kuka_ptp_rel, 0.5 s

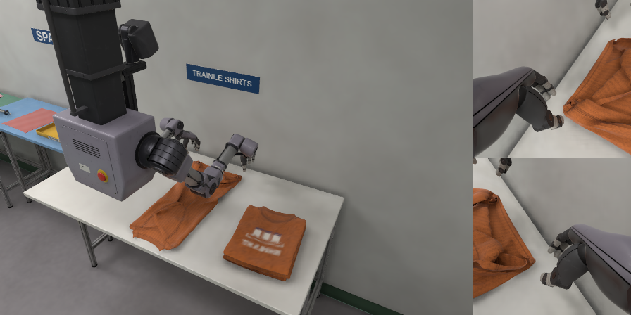R joints 35 -4 72 17 -70 -30, 668 -170 907, 7 4 -100, 85 52 8, 44, tips 15 17 124, 23 76 126, 5 76 126, -13 76 122, -34 77 110. L joints 32 -7 76 11 -70 -24, 656 161 908, 7 -4 -100, -90 43 -8, 44, tips 15 -17 124, 23 -76 125, 5 -77 125, -13 -77 122, -34 -77 109. Torso joints 496. Base. Camera -653 -863 1900, 74 41 -53, 50 -87 2

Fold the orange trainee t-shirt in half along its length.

R: PTP_REL {A1 -0.30, A2 0.21, A3 0.53, A4 0.13, A5 -0.30, A6 -0.02}
R: GRIP(43.9)
L: PTP_REL {A1 -0.19, A2 -0.19, A3 0.15, A4 -0.14, A5 0.00, A6 0.05}
L: GRIP(44.3)
SET_base({forward -16.4, left -31.2, turn_left 1.34})
